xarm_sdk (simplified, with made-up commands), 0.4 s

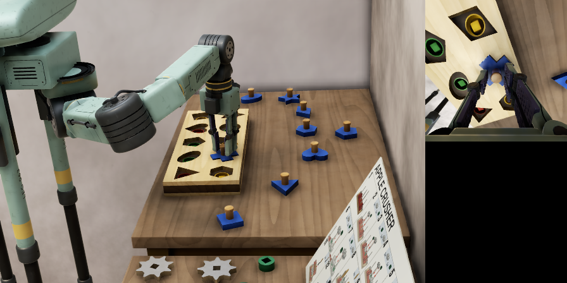R 575 59 69, 0 0 -100, 93 -37 0, 30. Base. Camera 830 -1421 751, -17 90 -41, 99 15 -8
arm.set_servo_cartesian([574.6, 58.8, 69.4, -180.0, 0.1, 68.6])
arm.set_gripper_position(210)
base.move(0.0, 0.0, 0.0)

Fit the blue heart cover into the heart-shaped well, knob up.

arm.set_servo_cartesian([607.5, 69.2, 107.2, -180.0, 0.1, 61.4])
arm.set_gripper_position(252)
base.move(-0.2, -0.1, 0.0)
